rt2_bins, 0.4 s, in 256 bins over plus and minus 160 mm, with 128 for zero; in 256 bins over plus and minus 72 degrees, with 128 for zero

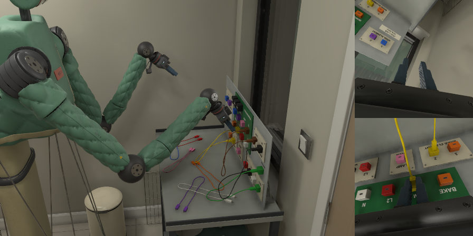R 909 52 187, 57 0 -82, -1 100 -1, 11. L 661 403 368, 72 8 -69, -30 93 -20, 24. Base. Camera 502 -1434 983, 8 90 -44, 99 -10 -2

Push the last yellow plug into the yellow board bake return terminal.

0 122 128 126 128 131 128 255 130 128 127 128 128 128 198 128 128 128
